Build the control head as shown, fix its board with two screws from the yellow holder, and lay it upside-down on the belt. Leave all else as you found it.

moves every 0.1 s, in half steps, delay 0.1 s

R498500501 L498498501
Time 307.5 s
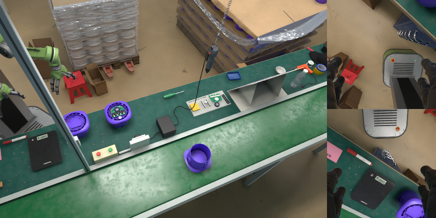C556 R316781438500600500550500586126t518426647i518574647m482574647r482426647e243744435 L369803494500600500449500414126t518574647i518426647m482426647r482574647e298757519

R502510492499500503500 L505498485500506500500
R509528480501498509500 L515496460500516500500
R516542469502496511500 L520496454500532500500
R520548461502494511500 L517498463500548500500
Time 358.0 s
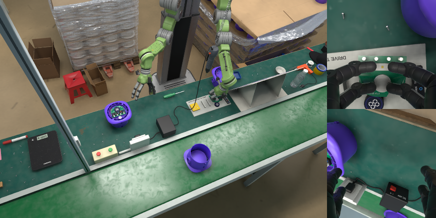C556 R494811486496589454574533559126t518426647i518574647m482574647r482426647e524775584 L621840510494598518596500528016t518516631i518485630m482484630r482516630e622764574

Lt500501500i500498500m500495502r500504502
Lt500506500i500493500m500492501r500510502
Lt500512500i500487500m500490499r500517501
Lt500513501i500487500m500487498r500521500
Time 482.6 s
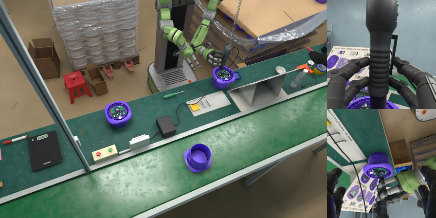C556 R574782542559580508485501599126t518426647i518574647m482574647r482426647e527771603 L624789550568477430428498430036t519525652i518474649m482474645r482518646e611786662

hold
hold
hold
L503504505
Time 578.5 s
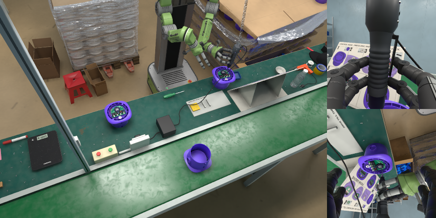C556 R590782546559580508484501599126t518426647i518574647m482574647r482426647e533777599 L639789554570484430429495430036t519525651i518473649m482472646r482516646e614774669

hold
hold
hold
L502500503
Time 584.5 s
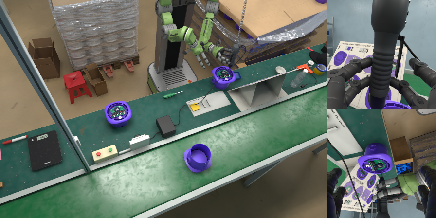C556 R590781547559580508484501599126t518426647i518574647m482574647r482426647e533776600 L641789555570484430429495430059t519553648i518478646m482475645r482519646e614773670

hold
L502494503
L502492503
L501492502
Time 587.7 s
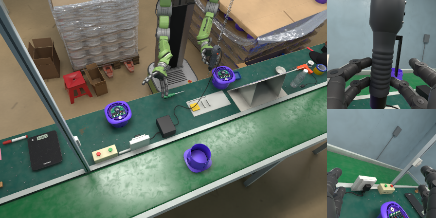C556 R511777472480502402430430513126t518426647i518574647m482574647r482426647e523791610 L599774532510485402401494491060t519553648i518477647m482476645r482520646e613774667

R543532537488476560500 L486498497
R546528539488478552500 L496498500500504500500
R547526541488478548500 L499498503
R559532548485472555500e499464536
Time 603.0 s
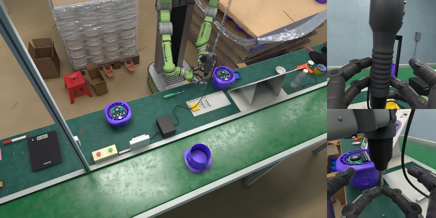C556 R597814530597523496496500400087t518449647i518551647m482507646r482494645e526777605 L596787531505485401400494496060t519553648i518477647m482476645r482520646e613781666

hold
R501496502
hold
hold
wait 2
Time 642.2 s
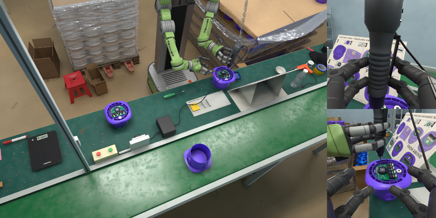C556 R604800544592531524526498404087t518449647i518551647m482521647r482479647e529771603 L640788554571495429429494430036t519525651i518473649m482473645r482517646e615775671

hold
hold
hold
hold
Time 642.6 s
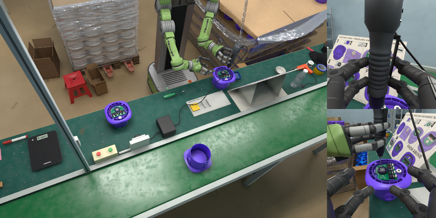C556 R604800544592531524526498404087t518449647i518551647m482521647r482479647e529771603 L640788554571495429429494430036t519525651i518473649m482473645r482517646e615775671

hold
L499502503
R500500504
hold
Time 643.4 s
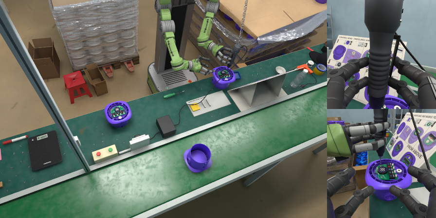C556 R604801544592531524526498404087t518449647i518551647m482521647r482479647e529771603 L640788554571495429429494430036t519525651i518473649m482473645r482516646e614775671

hold
hold
hold
hold
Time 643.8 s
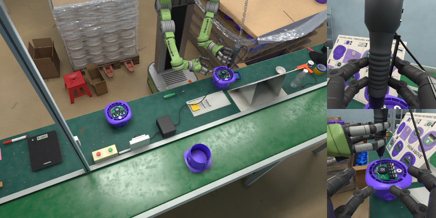C556 R604801544592531524526498404087t518449647i518551647m482521647r482479647e529771603 L640788554570495429429494430036t519525651i518473649m482473645r482516646e615775671

hold
hold
hold
hold
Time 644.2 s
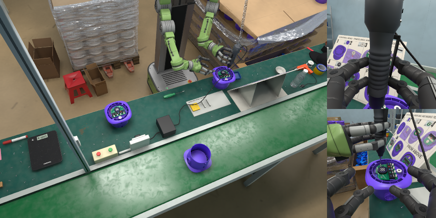C556 R604801544592531524526498404087t518449647i518551647m482521647r482479647e529771603 L640788554570495429429494430036t519525651i518473649m482473645r482516646e615775671

hold
hold
hold
hold
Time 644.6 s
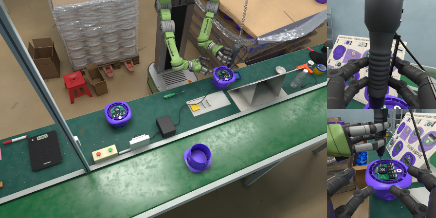C556 R604801544592531524526498404087t518449647i518551647m482521647r482479647e529771603 L640788554570495429429494430036t519525651i518473649m482473645r482516646e615775671

hold
hold
hold
hold
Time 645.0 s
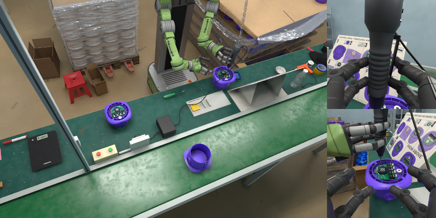C556 R604801544592531524526498404087t518449647i518551647m482521647r482479647e529771603 L640788554570495429429494430036t519525651i518473649m482473645r482516646e615775671

hold
hold
hold
hold
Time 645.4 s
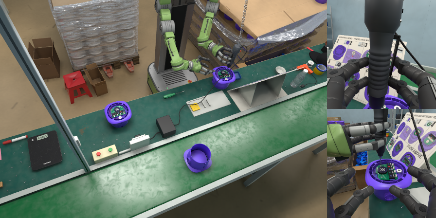C556 R604801544592531524526498404087t518449647i518551647m482521647r482479647e529771603 L640788554570495429429494430036t519525651i518473649m482473645r482516646e615775671

hold
hold
hold
hold
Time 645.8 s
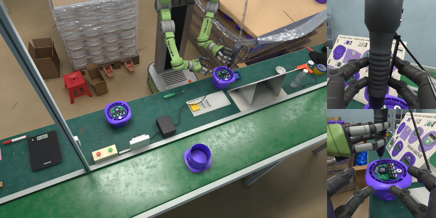C556 R604801544592531524526498404087t518449647i518551647m482521647r482479647e529771603 L640788554570495429429494430036t519525651i518473649m482473645r482516646e615775671

hold
hold
hold
L499504503
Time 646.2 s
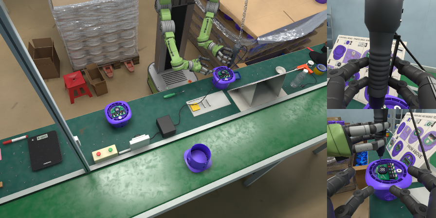C556 R604801544592531524526498404087t518449647i518551647m482521647r482479647e529771603 L640788554570495429429494430036t519525651i518473649m482473645r482516646e615775671

hold
hold
hold
hold
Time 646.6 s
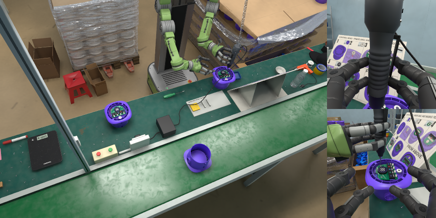C556 R604801544592531524526498404087t518449647i518551647m482521647r482479647e529771603 L639789554571495429429494430036t519525651i518473649m482473645r482516646e614775671

hold
hold
hold
hold
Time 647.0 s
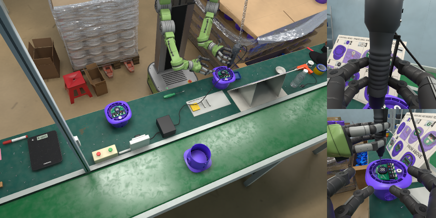C556 R604801544592531524526498404087t518449647i518551647m482521647r482479647e529771603 L639789554571495429429494430036t519525651i518473649m482473645r482516646e614775671

hold
hold
hold
hold
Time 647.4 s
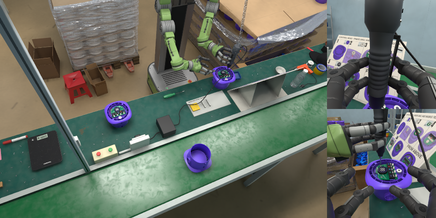C556 R604801544592531524526498404087t518449647i518551647m482521647r482479647e529771603 L639789554571495429429494430036t519525651i518473649m482473645r482516646e614775671

hold
hold
hold
hold
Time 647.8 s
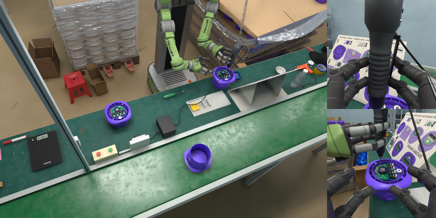C556 R604801544592531524526498404087t518449647i518551647m482521647r482479647e529771603 L639789554571495429429494430036t519525651i518473649m482473645r482516646e614775671

hold
hold
hold
hold
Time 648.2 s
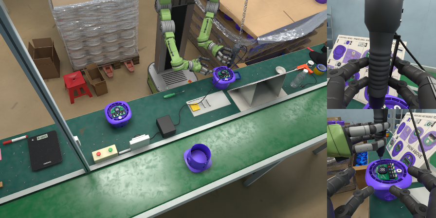C556 R604801544592531524526498404087t518449647i518551647m482521647r482479647e529771603 L639789554571495429429494430036t519525651i518473649m482473645r482516646e614775671

hold
hold
hold
hold
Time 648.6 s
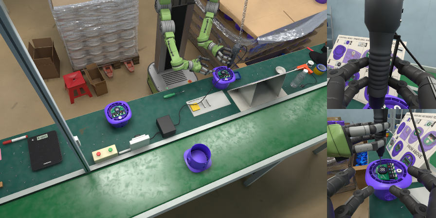C556 R604801544592531524526498404087t518449647i518551647m482521647r482479647e529771603 L639789554571495429429494430036t519525651i518473649m482473645r482516646e614775671

hold
hold
hold
hold
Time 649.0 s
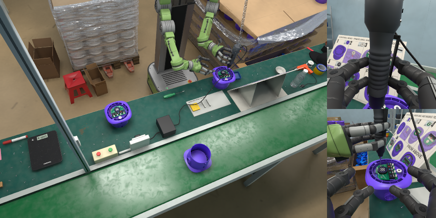C556 R604801544592531524526498404087t518449647i518551647m482521647r482479647e529771603 L639789554571495429429494430036t519525651i518473649m482473645r482516646e614775671

hold
hold
R501502502 L501506502
Re500506500 Le501510502
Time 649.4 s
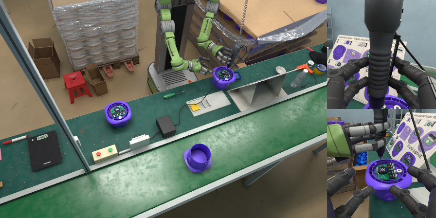C556 R604801544592531524526498404087t518449647i518551647m482521647r482479647e529771603 L639789554570495429429494430036t519525651i518473649m482473645r482516646e614775671

hold
hold
hold
hold
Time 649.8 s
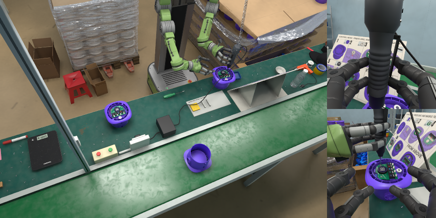C556 R604801544592531524526498404087t518449647i518551647m482521647r482479647e529772603 L640789554570495429429494430036t519525651i518473649m482473645r482516646e615776671

hold
L499502503
hold
hold
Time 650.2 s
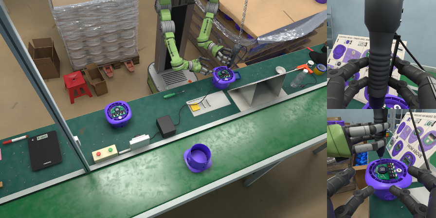C556 R604801544592531524526498404087t518449647i518551647m482521647r482479647e529772603 L639789554571495429429494430036t519525651i518473649m482473645r482516646e615776671

hold
hold
hold
hold
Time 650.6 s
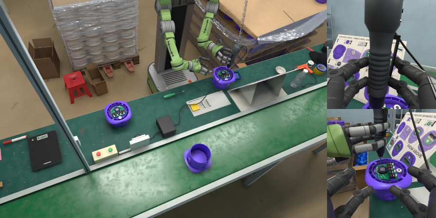C556 R604801544592531524526498404087t518449647i518551647m482521647r482479647e529772603 L639789554571495429429494430036t519525651i518473649m482473645r482516646e615776671

hold
hold
hold
hold
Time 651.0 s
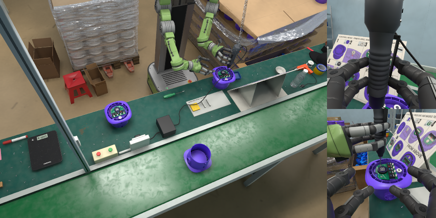C556 R604801544592531524526498404087t518449647i518551647m482521647r482479647e529772603 L639789554571495429429494430036t519525651i518473649m482473645r482516646e615776671

hold
hold
hold
hold
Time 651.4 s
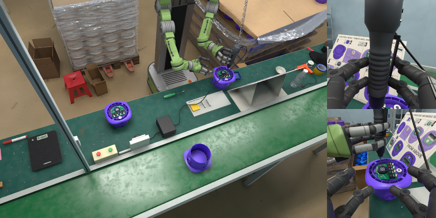C556 R604801544592531524526498404087t518449647i518551647m482521647r482479647e529772603 L639789554571495429429494430036t519525651i518473649m482473645r482516646e615776671

hold
R501502502 L501504502
L501506502
hold
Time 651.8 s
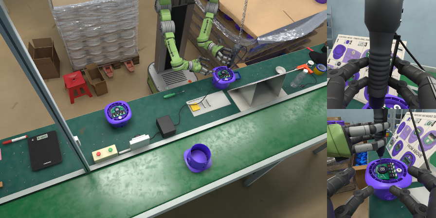C556 R604801544592531524526498404087t518449647i518551647m482521647r482479647e529772603 L639789554570495429429494430036t519525651i518473649m482473645r482516646e614776671

hold
hold
hold
hold
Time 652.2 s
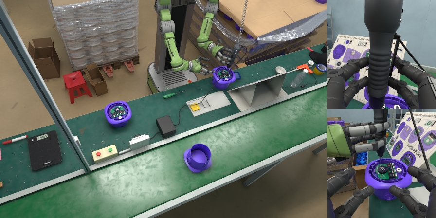C556 R604801544592531524526498404087t518449647i518551647m482521647r482479647e529772603 L639789554570495429429494430036t519525651i518473649m482473645r482516646e614776671

hold
R500500504
hold
hold
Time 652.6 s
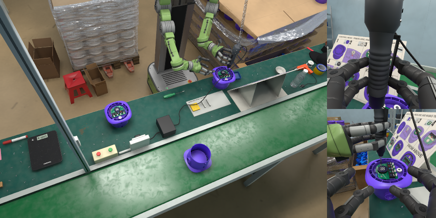C556 R604802544592531524526498404087t518449647i518551647m482521647r482479647e529772603 L639789554570495429429494430036t519525651i518473649m482473645r482516646e614776671

hold
hold
hold
hold
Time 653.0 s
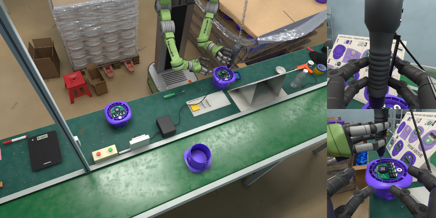C556 R604802544592531524526498404087t518449647i518551647m482521647r482479647e529772603 L639789554570495429429494430036t519525651i518473649m482473645r482516646e614776671

hold
hold
hold
hold
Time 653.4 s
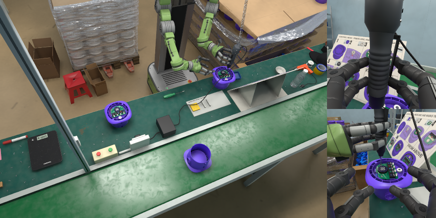C556 R604801544592531524526498404087t518449647i518551647m482521647r482479647e529772603 L639789554570495429429494430036t519525651i518473649m482473645r482516646e614776671

hold
L500504504
hold
L500502504
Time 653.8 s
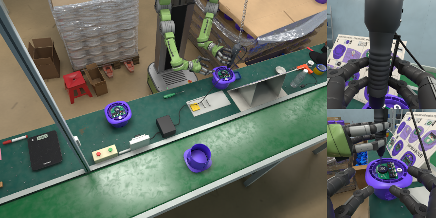C556 R604802544592531524526498404087t518449647i518551647m482521647r482479647e529772603 L639789554571495429429494430036t519525651i518473649m482473645r482516646e615776671

R501498502
hold
hold
hold
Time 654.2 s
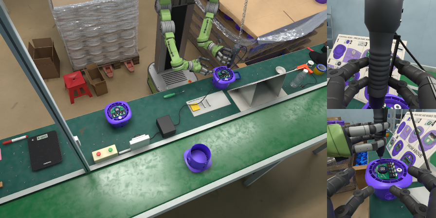C556 R604801544592531524526498404087t518449647i518551647m482521647r482479647e529772603 L639789554571495429429494430036t519525651i518473649m482473645r482516646e615776672

hold
hold
hold
hold
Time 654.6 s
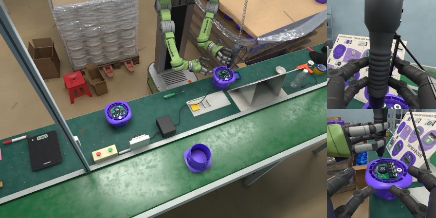C556 R604801544592531524526498404087t518449647i518551647m482521647r482479647e529772603 L639789554571495429429494430036t519525651i518473649m482473645r482516646e615776672

hold
hold
hold
hold
